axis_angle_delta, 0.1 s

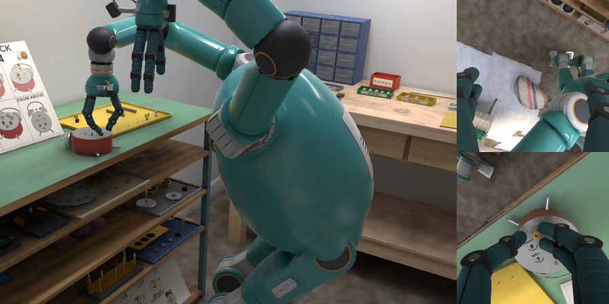R 479 -29 81, 1 0 -100, 81 58 1, 14, tips 0 -16 145, 12 15 147, -12 15 147. L 248 362 328, 0 0 -100, 0 -100 0, 126, tips 0 75 145, 12 -74 147, -12 -74 147. Base. Camera 14 1334 559, 8 -93 -36, -99 -11 6

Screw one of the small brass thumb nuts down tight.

right position: 0.0 0.1 0.0; rotation: -0.01 0.00 1.00 23.1; gripper: 1.4; thumb: 0.0 0.0 0.0; index: 0.0 0.0 0.0; middle: 0.0 0.0 0.0
left position: 0.0 0.0 0.0
base: 0.0 0.0 0.0
